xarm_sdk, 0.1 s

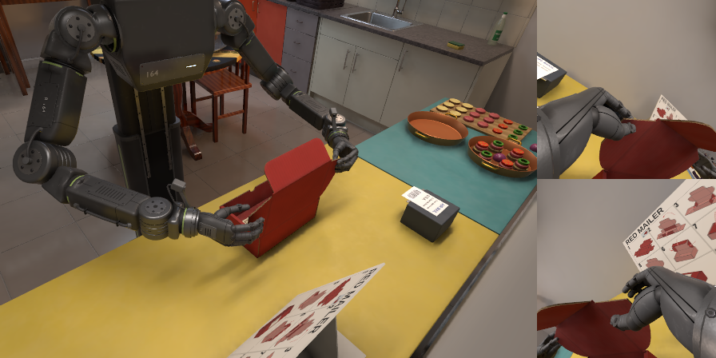R 569 -74 193, 8 99 -7, 100 -8 0, 40, tips 13 13 105, 17 66 105, 3 66 105, -10 66 102, -23 67 92. L 543 249 192, 24 -97 -7, -97 -24 0, 0, tips 12 -34 104, 17 -45 105, 3 -43 105, -11 -43 102, -24 -41 92. Base. Camera 979 -444 718, -56 56 -61, 66 75 8
right.set_servo_cartesian([568.5, -73.7, 192.6, -176.8, -85.9, 82.3])
right.set_gripper_position(425)
right.move_thumb(12.8, 12.9, 104.7)
right.move_index(17.4, 65.6, 105.2)
right.move_middle(3.4, 66.0, 105.0)
right.move_ring(-10.4, 65.8, 102.1)
right.move_little(-22.8, 67.4, 92.1)
left.set_servo_cartesian([543.2, 249.0, 191.6, -176.4, -85.8, -79.6])
left.set_gripper_position(0)
left.move_thumb(12.0, -33.6, 104.3)
left.move_index(17.2, -44.6, 104.8)
left.move_middle(3.0, -43.1, 105.1)
left.move_ring(-11.0, -42.6, 102.0)
left.move_little(-24.2, -40.7, 91.6)
base.move(0.0, 0.0, 0.0)

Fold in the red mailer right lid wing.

right.set_servo_cartesian([568.3, -71.2, 192.4, -176.7, -85.9, 82.0])
right.set_gripper_position(427)
right.move_thumb(13.4, 12.8, 105.0)
right.move_index(17.5, 66.1, 105.5)
right.move_middle(3.4, 65.8, 105.0)
right.move_ring(-10.5, 65.9, 102.2)
left.set_servo_cartesian([543.6, 249.1, 191.3, -180.1, -85.8, -75.8])
left.move_thumb(12.3, -56.6, 93.4)
left.move_index(17.0, -36.3, 100.9)
left.move_middle(3.7, -36.2, 102.1)
left.move_ring(-10.6, -40.4, 101.0)
left.move_little(-22.3, -38.1, 90.2)
